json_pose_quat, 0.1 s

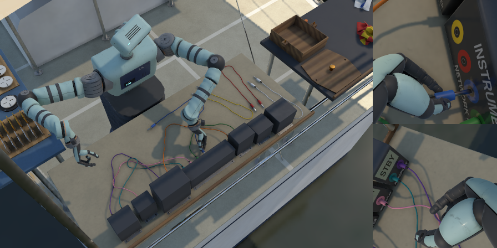R 444 -420 220, 56 66 -50, 18 -68 -71, 18, tips 13 18 105, 12 60 106, 5 37 62. L 620 60 42, 71 -54 -46, 0 -64 76, 3, tips 13 -29 104, 13 -51 105, 6 -37 56. Base. Camera 1292 -483 1628, -45 30 -84, 60 80 -3
{"right": {"position": [0.444, -0.420, 0.220], "rotation": [0.396, -0.865, 0.037, -0.307], "gripper": 0.018, "thumb": [0.013, 0.018, 0.105], "index": [0.012, 0.060, 0.106], "middle": [0.005, 0.037, 0.062]}, "left": {"position": [0.620, 0.060, 0.042], "rotation": [0.389, 0.838, 0.163, 0.347], "gripper": 0.003, "thumb": [0.013, -0.029, 0.104], "index": [0.013, -0.051, 0.105], "middle": [0.006, -0.037, 0.056]}, "base": [0.000, 0.000, 0.000]}

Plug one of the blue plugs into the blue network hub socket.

{"right": {"thumb": [0.013, 0.018, 0.104]}, "left": {"position": [0.622, 0.060, 0.042], "rotation": [0.390, 0.838, 0.162, 0.347], "gripper": 0.000, "thumb": [0.013, -0.033, 0.103], "index": [0.013, -0.046, 0.104], "middle": [0.005, -0.037, 0.055]}}
